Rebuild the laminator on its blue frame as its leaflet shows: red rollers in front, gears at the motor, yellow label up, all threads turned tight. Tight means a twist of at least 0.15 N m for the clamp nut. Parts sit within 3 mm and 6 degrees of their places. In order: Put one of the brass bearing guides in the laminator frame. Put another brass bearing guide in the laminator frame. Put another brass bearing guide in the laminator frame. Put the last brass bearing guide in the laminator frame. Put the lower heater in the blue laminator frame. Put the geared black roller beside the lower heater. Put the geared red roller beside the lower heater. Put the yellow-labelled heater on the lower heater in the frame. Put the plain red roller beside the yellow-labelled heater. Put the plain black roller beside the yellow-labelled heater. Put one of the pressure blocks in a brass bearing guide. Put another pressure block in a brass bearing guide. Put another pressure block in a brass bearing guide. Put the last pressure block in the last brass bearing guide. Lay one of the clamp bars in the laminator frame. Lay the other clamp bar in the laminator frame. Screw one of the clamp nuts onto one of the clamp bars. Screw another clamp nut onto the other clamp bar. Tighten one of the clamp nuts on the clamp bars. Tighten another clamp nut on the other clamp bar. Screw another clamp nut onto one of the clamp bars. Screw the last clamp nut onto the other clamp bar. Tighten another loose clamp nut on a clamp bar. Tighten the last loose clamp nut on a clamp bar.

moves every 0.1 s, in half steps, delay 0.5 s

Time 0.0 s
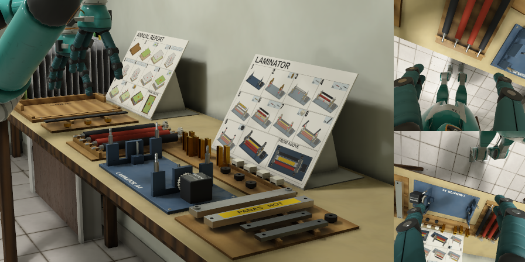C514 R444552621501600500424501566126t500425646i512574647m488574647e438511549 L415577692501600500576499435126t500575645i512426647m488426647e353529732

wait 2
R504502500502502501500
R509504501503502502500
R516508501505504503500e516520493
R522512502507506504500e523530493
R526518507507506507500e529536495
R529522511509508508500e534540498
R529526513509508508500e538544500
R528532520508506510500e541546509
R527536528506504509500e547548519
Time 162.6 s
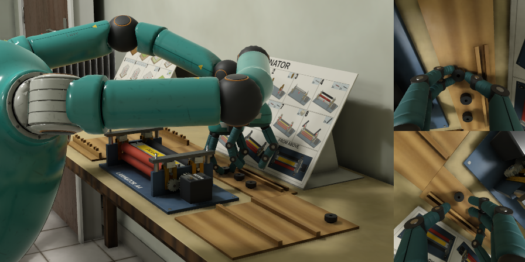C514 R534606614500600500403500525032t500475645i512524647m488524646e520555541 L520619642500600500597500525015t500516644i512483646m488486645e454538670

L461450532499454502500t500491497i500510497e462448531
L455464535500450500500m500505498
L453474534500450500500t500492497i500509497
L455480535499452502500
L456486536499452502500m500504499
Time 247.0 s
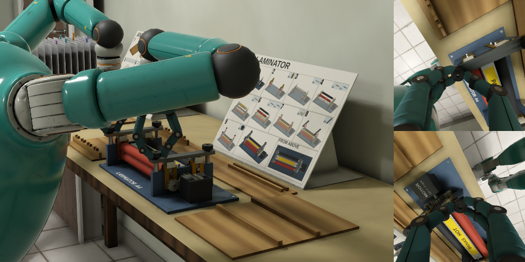C514 R480595598501600501400501506013t500484645i512515646m488514646e518540534 L447595657501600499599499490013t500515645i512484646m488486646e400522714

R498500499499604502500t500515493m500490496 L502500501500604500500m500510496
R498500499500604500500 L502500501500604500500
R498500499500604500500 L502500501500604500500e501506503
R498500499500606500500 L502500501500604500500
R499500502500606500500e495480497 L502500501498604499500
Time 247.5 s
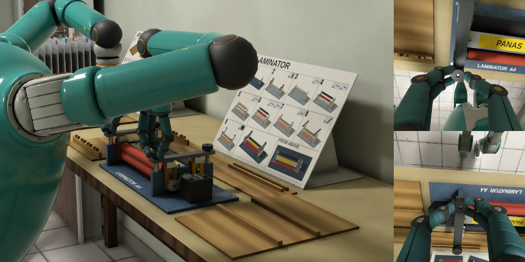C514 R480595598501600500458500591013t500485645i512515646m488515646e517535533 L446596656500600499538499408013t500515645i512484646m488486646e401526715

R499500502500604500500 L502500501498606499500
R500498500500604500500 L502500501501604498500e501508503
R500500500500604500500t500513495i500489496m500491497 L503500499500604500500
R502500501500604500500t500510497i500491497m500493498 L503500499500604500500
R502500501500604500500t500512495i500490496m500492497 L504500500500604500500e503510502
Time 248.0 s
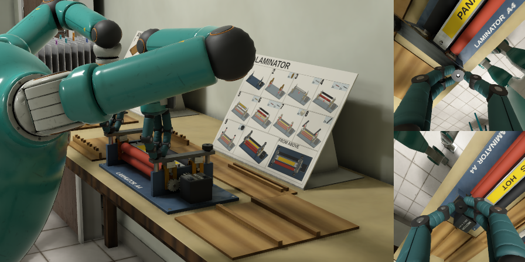C514 R479595598501600500544500590013t500485645i512516646m488515646e516533533 L446596656500600500453500411013t500516645i512484646m488486646e402528716

R502500501500606500500t500514494i500489496m500491497 L503500499500604500500
R503500499500606500500t500511496i500492497m500494498e492480497 L503500499500604500500e502508501
R503500499500598500500i500491497 L503500499500598500500
R503500499501560498500t500513494i500490496m500493497 L504500498500562500500
R501500498500522500500t500515494i500489496m500491497 L502500497500522500500t500489495i500508497m500508497
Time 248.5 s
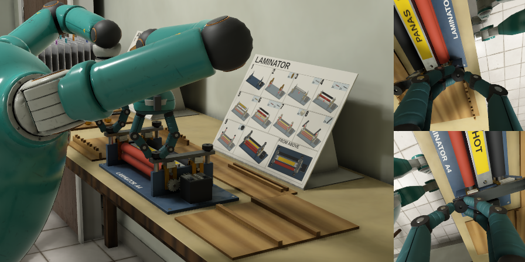C514 R479595598500600500600500504014t500484645i512515646m488515646e514528533 L445596657501600499400501499013t500516645i512484646m488486646e402532717

Lt500487495
L501500498t500486494i500509497m500509497
Rt500511496i500492497m500493498 Lt500489496i500507498m500507498
R502500497499496497500t500504499i500497499m500498499 L501500498500496500500t500496498i500502499m500502499
R501500498498490499500t500499500i500501500m500501500 L501500498500490500500t500501500i500499500m500499500
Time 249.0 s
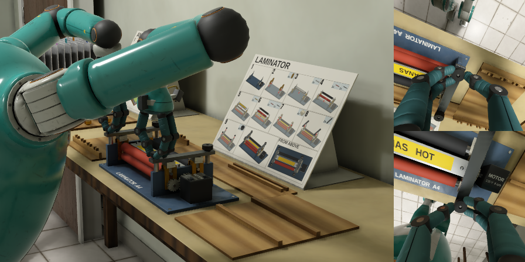C514 R479595599500600501575500434013t500484645i512515646m488515646e513525533 L446596657500600500427501568013t500516645i512484646m488486646e402534718

R501500498500476500500t500498500i500502500m500502500 L501500498500478500500t500502500i500498500m500498500
R501500498500460500500t500497500i500503500m500504500 L501500498500462500500t500503500i500496500m500497500
R499500497500432500500t500497500i500504500m500505500 L499500497500434500500t500504500i500495500m500496500e499490497
R498500499500406500500t500495499i500505500m500506500 L499500497500406500500t500505500i500495500m500494500
R501500498500396500500i500504500 L499500497500396500500m500495500e498484496
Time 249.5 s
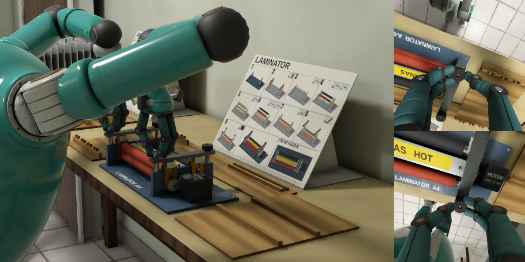C514 R479595599501600500575500434015t500483646i512515646m488515646e513525533 L446596657501600500426501567015t500517645i512484646m488486646e402534718

R501500498500394500500t500497500m500503501 L500500500498394499500m500496500
R500500500500392500500i500502500e503510502 L500498500500392500500
R498500499500392500500 L501500498500392500500
R501500498500392500500 L501500498500392500500e500488496
R501502498500392500500 L501500498498394499500
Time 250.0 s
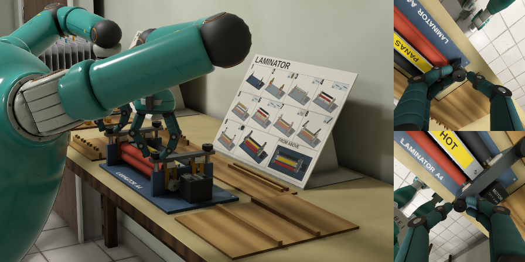C514 R479595598501600500599499488026t500478645i512521646m488521646e514527533 L446596657500600500401501515026t500523646i512479646m488480646e402533717

R503500499500392500500 L500500500500394500500e498488496
R502500501500394500500 L500500500500392500500
R502500501500394500500e502510501 L503500499500392500500e498484496
R500500500500392500500 L503500499500394500500
R501500498500392500500 L502500501500392500500
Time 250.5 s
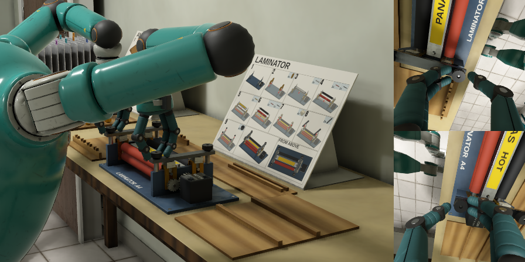C514 R479595598500600500563499578030t500476646i512523646m488523647e515531533 L446596656500600500435500424029t500524646i512478646m488477646e402529716

R502500501500392500500 L502500501500392500500
R502500501500392500500e502510504 L502500501500392500500e496484495
R501500503500394500500 L500500500500394500500
R501500503501394498500 L500500500500394500500
R499502502500392500500 L499500502500394500500
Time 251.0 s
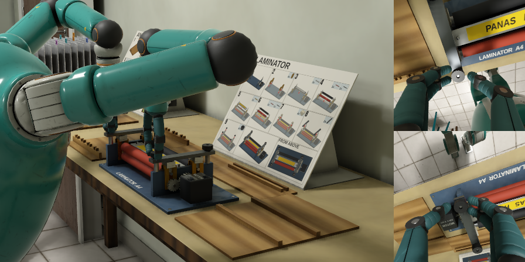C514 R480595598500600501458500591030t500476646i512523646m488523647e517536533 L446596656500600500538499408029t500524646i512478646m488477646e401526715

R499500502500392500500e504512505 L501500503500392500500e493486496
R502500501500392500500 L501500503500392500500
R500498504501392498500 L499500502500394500500
R496498514503396499500t500502499e503512511 L498500503500398500500e496488495
R499500506500504500500 L499502506500504500500
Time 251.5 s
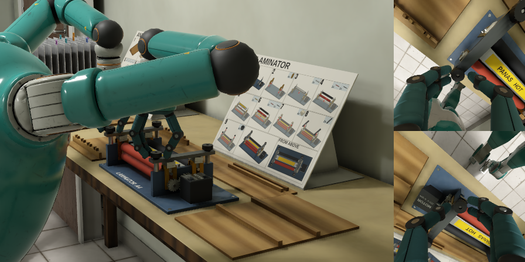C514 R480595598500600500401500513030t500476646i512523646m488523647e518540534 L447596657500600499599500483029t500524646i512478646m488477646e401523714

Rt500502500
Rt500501500
Rt500501500
Rt500501500 L501500498
hold
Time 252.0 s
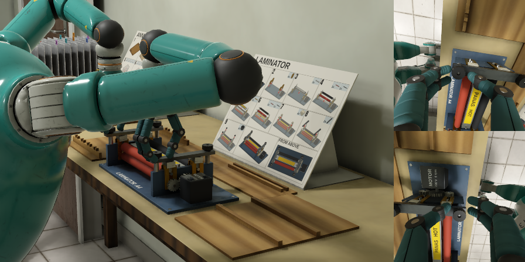C514 R482595595502600498419500441030t500476645i512523646m488523647e518543533 L447595656500600500581500558029t500524646i512478646m488477646e400520713

R496498507503498502500
R494494510508498503500
R492494516508496503500 L499500502500496500500
R489494526506492501500 L498500503500494500500
R488494528503480502500 L497500505498484499500
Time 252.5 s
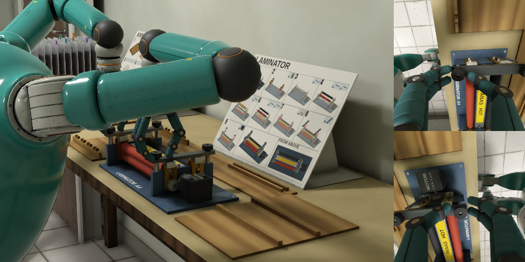C514 R481595596502600497409500458030t500476646i512523646m488523647e518542534 L447596657500600500591500540029t500524646i512478646m488477646e400521713

R488494528506466501500t500502499 L496502507498470499500
R485494528508460503500 L495502509500466500500
R484494530508460503500 L496500507500468500500
R480494532509458505500t500501499 L494500506498468499500
R477494533509458505500 L493502507498468499500
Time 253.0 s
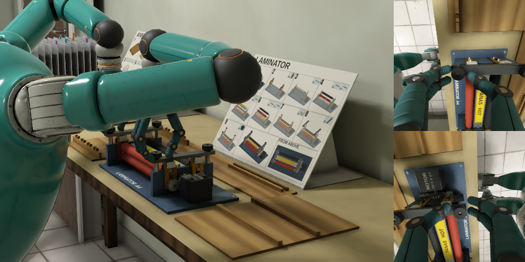C514 R481595595501600498411500454030t500475646i512523646m488523647e518543534 L447595656500600499589500546029t500524646i512478646m488477646e400521713

R494498506498500499500 L496500507500506500500
hold
Rt500499501
hold
hold
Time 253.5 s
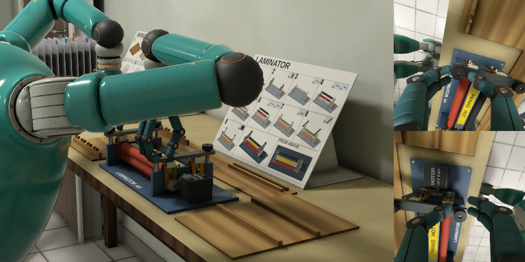C514 R483595595502600497426500433027t500478645i512523646m488523647e519544534 L447595656500600499572500569029t500524646i512478646m488477646e399521713

hold
R500496500
R500494500
R502492501
R499494502
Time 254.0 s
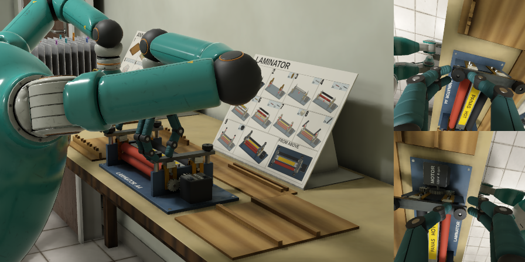C514 R482595596503600496424499435029t500477645i512523646m488523647e519544535 L446595657500600500576500565029t500524646i512478646m488477646e399521714

R498498503503500502500
R494500506
R493500507503500502500
R492500509506500501500
R495502509506500501500
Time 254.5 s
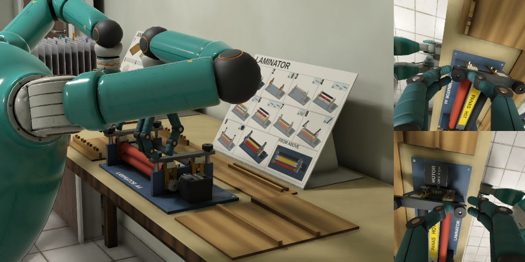C514 R482593596503600496424499435029t500476646i512523646m488523647e519543535 L446595657500600499576500565029t500524646i512478646m488477646e399521713

R497502505
hold
hold
hold
hold
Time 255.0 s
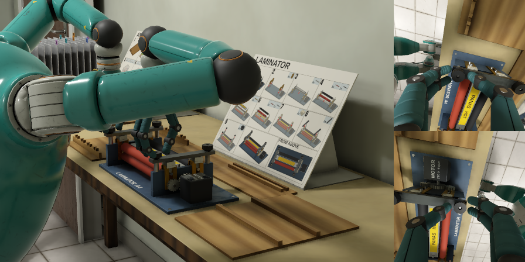C514 R481593598501600500424501435029t500476646i512523646m488523647e519544535 L446595657500600499576500565029t500524646i512478646m488477646e399521713

hold
R501500498
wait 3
R499500502500484500500 L500500500500484500500
R498500503500462500500 L498500499500462500500
R498502503500434500500 L499502497500434500500
R497502501500410500500e501512506 L501502498500412500500e499486494
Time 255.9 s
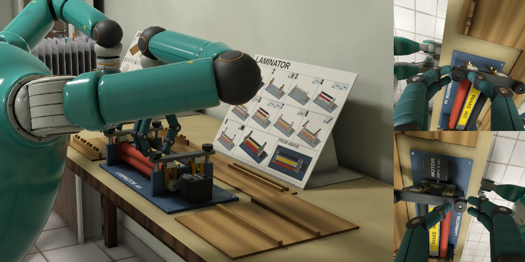C514 R481593598501600501424501435029t500476646i512523646m488523647e519544534 L446595657500600499576500565029t500524646i512478646m488477646e399521713

R497502501500398500500 L500500500500402500500
R497502501500396500500 L497500501500400500500
R497502501500396500500 L497500501500400500500e493486496
R498502499501404498500 L500500500500406500500
R500502500501440498500 L500500500500440500500
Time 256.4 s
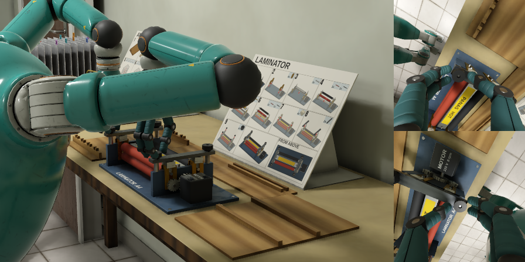C514 R480594598501600501461501408029t500476646i512523646m488523647e519546536 L446596657500600499540501592029t500524646i512478646m488477646e399520713

R500500500500478500500
L500500500
R500500500 L500500500500500500500
hold
Rt500505500i500497501m500495500 Lt500496500i500503500m500503500
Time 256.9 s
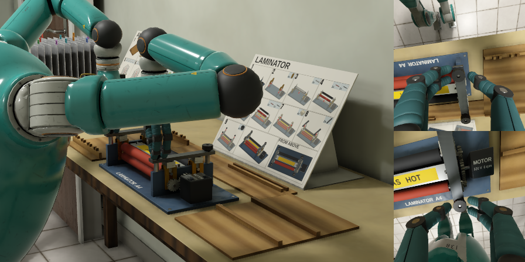C514 R480594598501600501543501410029t500476646i512523646m488523647e520551537 L446596657500600499460501592029t500524646i512478646m488477646e399517712

R500500500500504500500i500490501 L500500500500504500500t500495500i500509500m500510500
R502500501500508500500t500506500i500490500m500494500 L500500500500508500500t500495500i500506500
R501500503500512500500t500506500i500494500m500494500e499488497 L500500500500512500500t500495500i500504500m500504500
R500500500500518500500t500502499i500498499m500499499 L502500501500518500500t500495500i500499500m500499500
R500500500500536500500t500508497i500492497m500494498 L502500501500536500500t500496499i500503499m500503499
R502500501500558500500t500515493i500487494m500489495 L500500500500558500500t500489495i500510496m500511496
R502500501500580500500t500517492i500486494m500487495 L500500500500580500500t500487494i500514495m500513496e501506503
